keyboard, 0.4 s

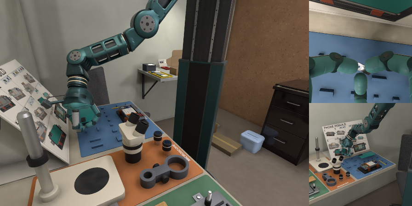R -253 314 500, 0 100 0, -11 0 99, 12, tips 0 -13 136, 13 8 136, -13 8 137. Base. Camera 1160, 1 38 92, 100 -2 0

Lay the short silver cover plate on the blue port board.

> r2 x4
